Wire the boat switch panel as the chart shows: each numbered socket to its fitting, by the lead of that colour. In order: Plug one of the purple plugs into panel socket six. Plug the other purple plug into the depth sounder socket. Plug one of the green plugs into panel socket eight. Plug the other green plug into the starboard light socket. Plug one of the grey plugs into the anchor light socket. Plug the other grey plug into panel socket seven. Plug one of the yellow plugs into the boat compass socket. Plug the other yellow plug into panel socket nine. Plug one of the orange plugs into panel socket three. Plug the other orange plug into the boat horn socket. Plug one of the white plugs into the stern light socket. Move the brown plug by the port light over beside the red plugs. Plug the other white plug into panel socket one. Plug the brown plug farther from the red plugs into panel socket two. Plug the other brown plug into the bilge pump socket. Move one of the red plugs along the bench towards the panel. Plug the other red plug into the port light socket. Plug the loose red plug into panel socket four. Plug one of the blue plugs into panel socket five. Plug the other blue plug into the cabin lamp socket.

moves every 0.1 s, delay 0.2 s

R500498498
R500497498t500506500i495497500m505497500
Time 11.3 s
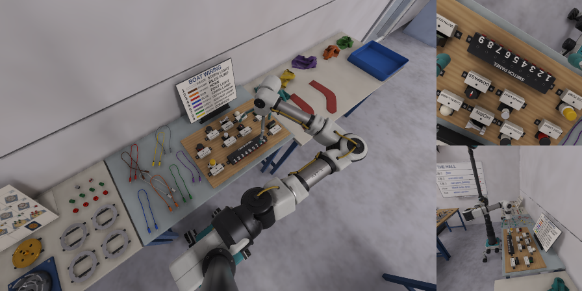C562 R553705390500600500419500441175t500404700i583548700m417548700e615642322

R499494498t500512500i490494500m510494500
R499493499t500512500i490494500m510494500
Rt500511500i491495500m509495500
Rt500511500i490495500m510495500
Rt500511500i490495500m510495500
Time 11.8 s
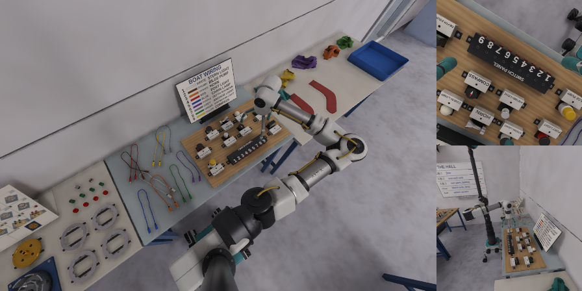C562 R553703390500600500419500441157t500415700i574542700m426542700e615642322

Rt500511500i491495500m509495500
Rt500511500i491494500m509494500
Rt500511500i491494500m509494500
Rt500511500i490494500m510494500
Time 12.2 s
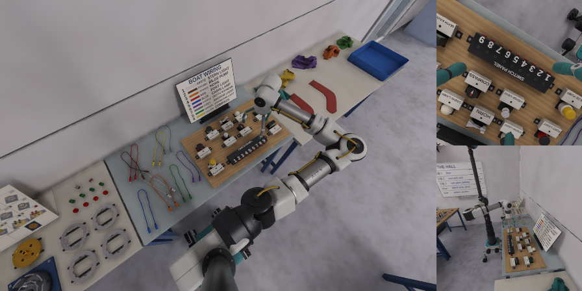C562 R553703390500600500419500441131t500429700i562536700m438536700e615642323

R499498497t500511500i490494500m510494500
R499497496t500511500i490494500m510494500
Rt500511500i490494500m510494500
Rt500512500i490494500m510494500
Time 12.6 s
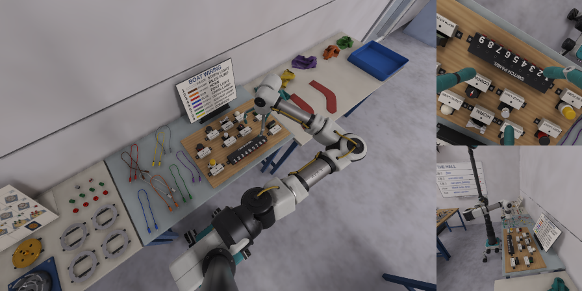C562 R553703390500600500419500441102t500443700i550529700m450529700e615642323

Rt500512500i490494500m510494500
Rt500512500i489494500m511494500
Rt500512500i489494500m511494500
Rt500513500i489494500m511494500
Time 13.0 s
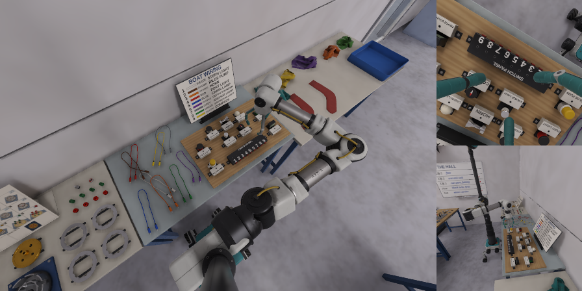C562 R553703389500600500419500441073t500458700i538522700m462522700e615642322

Rt500513500i489494500m511494500
Rt500511500i489494500m511494500
Rt500506500i495497500m505497500
Rt500503500i495497500m505497500
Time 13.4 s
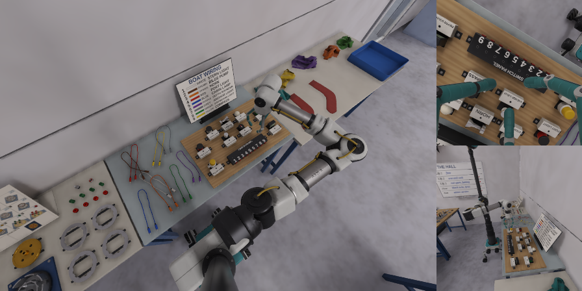C562 R553703389500600500419500441041t500475700i524514700m476514700e615642322

Rt500505498i495497498m505497498
R498500500t500501500i498499500m502499500
R495502502501498501500
R490506506503497501500
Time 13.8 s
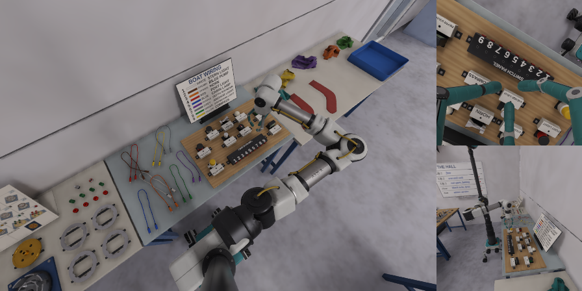C562 R553703389500600500419500441027t500481700i517510700m483510700e615642322

R485511511505494502500
R479516515506492503500
R472521519508489504500
R464525522509487505500
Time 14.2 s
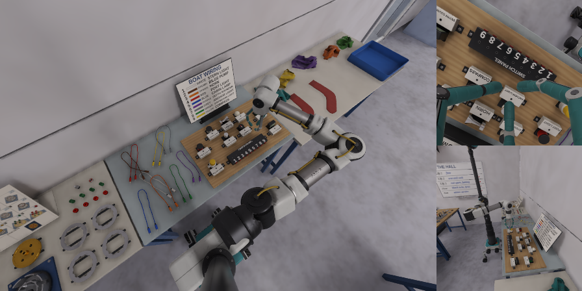C562 R550705392499600502421501439025t500482700i516510700m484510700e614643324

R457529524511484506500
R450532525513481507500
R442535524515477508500
R433536521516474509500
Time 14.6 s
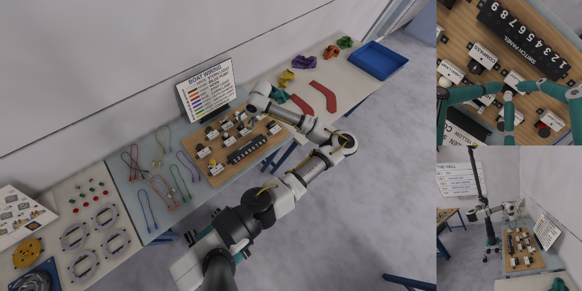C562 R539713400493599511431503428025t500482700i516510700m484510700e611646329

R424537515518471510500
R415535509519468511500
R408533500521465513500e480523521
R401528491523462515500
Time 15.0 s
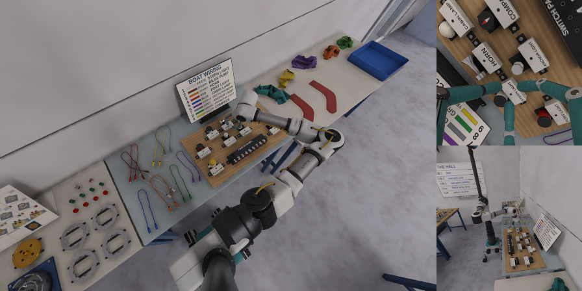C562 R517725409479595523453511412025t500482700i516510700m484510700e606653336

R396520481526460517500
R392511471528458519500
R391500462531456520500e473530517
R394487454533456522500e471527517
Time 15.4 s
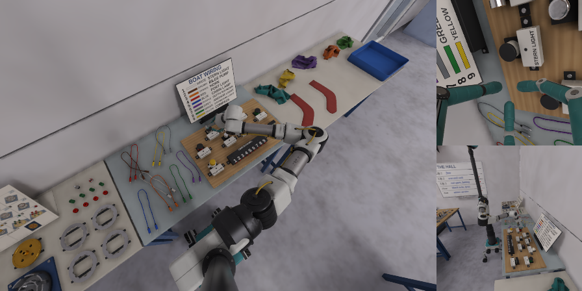C562 R483735408453583531490530405025t500482700i516510700m484510700e598662344

R401476447535456523500e471523516
R412469439536456523500e471522514
R423465432537456522500e470519514
R435465425537456521500
